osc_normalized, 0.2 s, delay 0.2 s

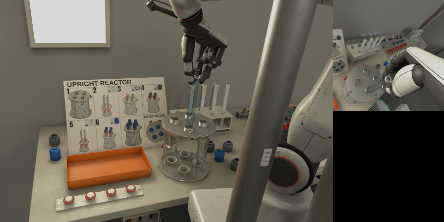R 397 145 381, 0 0 -100, 61 -79 0, 13, tips 21 50 176, 33 83 178, 8 85 178, -15 61 80, -31 59 73. Base. Camera -405 374 642, 89 -16 -42, -15 -99 7

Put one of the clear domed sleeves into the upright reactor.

[-0.005, 0.019, -0.203, 0.000, 0.000, 0.000, 0.99, 0.000, 0.000, 0.000, 0.000, 0.000, 0.000, 0.000, 0.000, 0.000, 0.000, 0.000, 0.000, 0.000, 0.000, 0.000, 0.000, 0.000, 0.000]
